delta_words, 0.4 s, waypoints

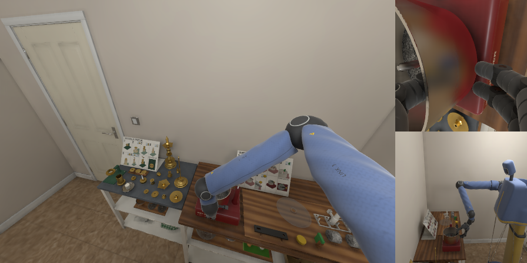R 91 796 480, 15 84 52, -20 54 -82, 34, tips 0 -29 177, 15 28 178, -15 28 178. Base. Camera 1762, 0 50 87, 100 0 0

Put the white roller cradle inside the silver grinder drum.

R right 9 up 103 away 1 cw 1 open 1t500499500i500500500m500500500 B500500500
